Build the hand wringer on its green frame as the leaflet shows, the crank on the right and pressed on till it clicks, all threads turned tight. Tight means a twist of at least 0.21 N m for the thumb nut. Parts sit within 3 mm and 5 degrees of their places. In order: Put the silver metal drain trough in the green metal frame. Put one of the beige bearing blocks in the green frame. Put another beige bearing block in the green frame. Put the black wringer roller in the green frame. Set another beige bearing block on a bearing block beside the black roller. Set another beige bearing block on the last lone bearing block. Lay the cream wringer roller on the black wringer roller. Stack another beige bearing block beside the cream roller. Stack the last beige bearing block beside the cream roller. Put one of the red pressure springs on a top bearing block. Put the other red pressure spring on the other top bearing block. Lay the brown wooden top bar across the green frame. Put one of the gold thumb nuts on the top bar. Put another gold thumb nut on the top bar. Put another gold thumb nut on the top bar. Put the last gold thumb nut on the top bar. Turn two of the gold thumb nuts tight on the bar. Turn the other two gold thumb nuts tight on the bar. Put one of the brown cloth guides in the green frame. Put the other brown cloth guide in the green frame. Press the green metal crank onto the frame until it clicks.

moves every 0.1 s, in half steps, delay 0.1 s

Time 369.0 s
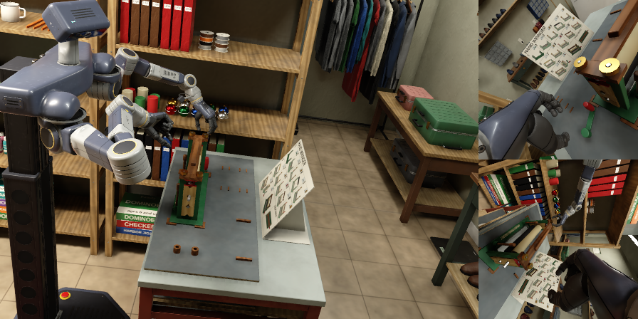C527 R461674615572569503501494600018t515524624i515570626m506544574r490540566l479539560e447641512 L488730761501600504406500534041t515481624i524425625m506426625r490460566l478461559e398653740

L503602513492484503500m500499500
L500590504497494501500
L498568499
L496544498
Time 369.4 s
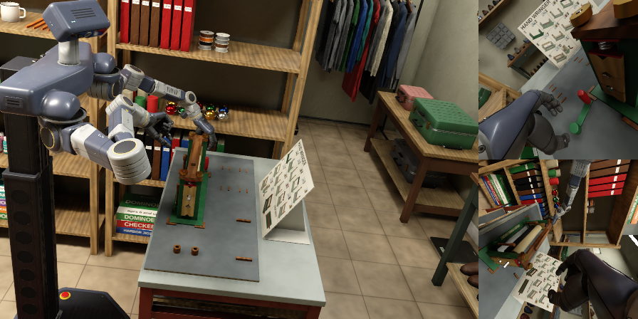C527 R461674615572569503501494600018t515524624i515570626m506544574r490540566l479539560e447641512 L489750763500600499404500526042t515482624i524424625m506425625r490460566l478461559e403668738

L497520496
hold
hold
hold
hold
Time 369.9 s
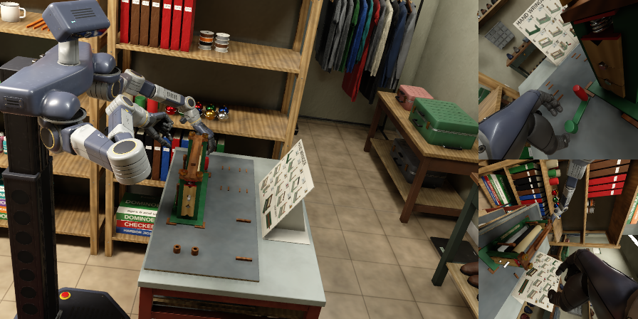C527 R461674615572569503501494600018t515524624i515570626m506544574r490540566l479539560e447641512 L489753762500600500404500527042t515482624i524425625m506425625r490460566l478461559e404670737

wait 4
L500496500
hold
hold
hold
L499514497500498500500
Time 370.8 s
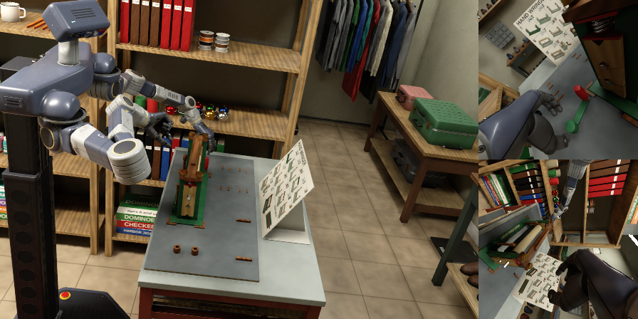C527 R461674615572569503501494600018t515524624i515570626m506544574r490540566l479539560e447641512 L489753763500600500404500527042t515482624i524425625m506425625r490460566l478461559e404670737

L499530497500496500500e514516494
L498540499e519524489
L500540500e521530486
L499536497e519528485
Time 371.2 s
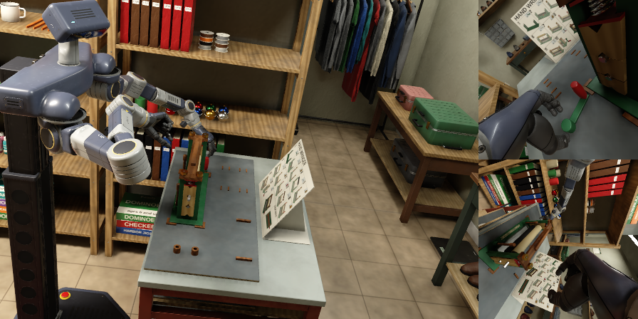C527 R461674615572569503501494600018t515524624i515570626m506544574r490540566l479539560e447641512 L489762763500600500403500525042t515482624i524424625m506425625r490460566l478461559e407675735

L499526497t500496500i500504500m500504500e515522488
L498512499i500505500e509512491
Lt500496500i500505500m500505500e504504496
Lt500496500i500505500m500505500
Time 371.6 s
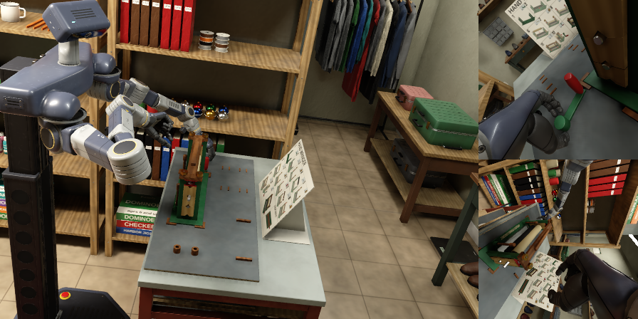C527 R461674615572569503501494600018t515524624i515570626m506544574r490540566l479539560e447641512 L489766763500600500403500525035t515479624i524428625m506428625r490460566l478461559e409678733

L496498498i500505500
Lt500497500i500505500m500505500
Lt500497500i500505500m500505500
Lt500497500i500505500m500505500
